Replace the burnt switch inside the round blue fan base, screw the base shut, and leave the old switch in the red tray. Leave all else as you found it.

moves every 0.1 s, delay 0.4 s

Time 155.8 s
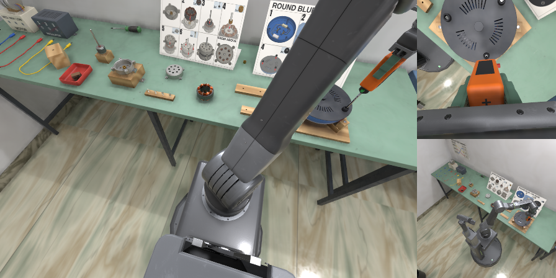C558 R631591362500600501583500555042e551514320

hold
hold
hold
hold
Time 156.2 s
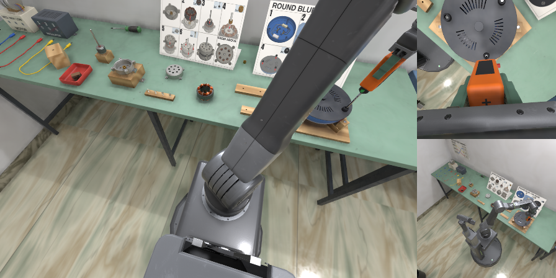C558 R631591362500600501583500556042e551514320

R499506500
hold
hold
hold
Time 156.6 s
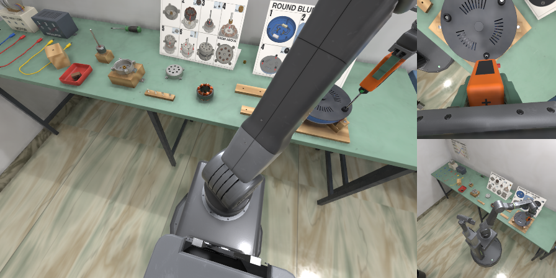C558 R631591362500600501583500555042e551514319

R498507499
hold
hold
R499506500
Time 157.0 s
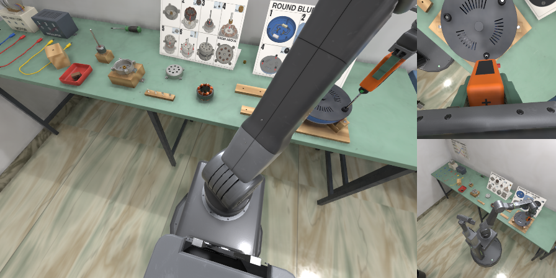C558 R631591362500600501583500556042e551514320

R499507500499500501500
hold
hold
hold
